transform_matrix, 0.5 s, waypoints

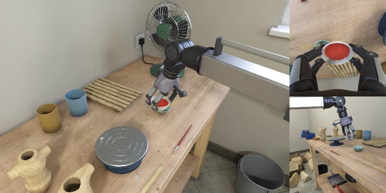R 866 469 980, 23 16 -96, -50 87 3, 54, tips 19 -37 146, 18 33 146, -18 34 146, -18 -36 146. Camera 223 650 1463, 81 -15 -56, -18 -98 1
matrix: -0.837 -0.499 0.227 0.866 -0.473 0.866 0.161 0.469 -0.277 0.028 -0.961 0.980; gripper: 0.054; thumb: 0.019 -0.037 0.146; index: 0.018 0.033 0.146; middle: -0.018 0.034 0.146; ring: -0.018 -0.036 0.146

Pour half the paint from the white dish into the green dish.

matrix: -0.864 -0.450 0.226 0.895 -0.427 0.892 0.147 0.427 -0.268 0.030 -0.963 0.979; gripper: 0.039; thumb: 0.018 -0.032 0.145; index: 0.018 0.022 0.144; middle: -0.018 0.024 0.144; ring: -0.018 -0.025 0.144
